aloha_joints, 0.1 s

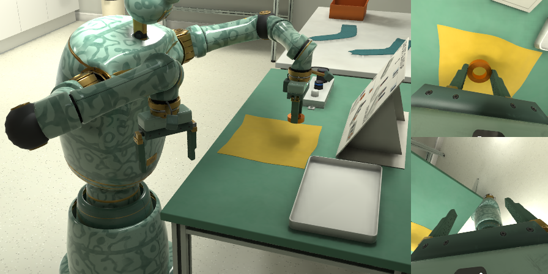R joints 140 73 -99 125 -115 128 -136, 418 -320 169, 1 1 -100, -58 -81 -1, 110. L joints 120 49 -99 103 133 -107 95, 544 239 80, 0 -2 -100, 12 -99 1, 50. Torso joints 167. Base. Camera 981 -1229 756, -41 80 -44, 89 45 0
[2.098, 0.848, -1.724, 1.796, 2.323, -1.870, 1.652, 0.45, 2.442, 1.269, -1.722, 2.183, -2.004, 2.231, -2.377, 1.00, 0.167, 0.000, 0.000, 0.000]

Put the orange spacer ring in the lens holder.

[2.107, 0.980, -1.723, 1.797, 2.339, -1.925, 1.552, 0.36, 2.442, 1.269, -1.722, 2.183, -2.005, 2.232, -2.376, 1.00, 0.167, 0.000, 0.000, 0.000]
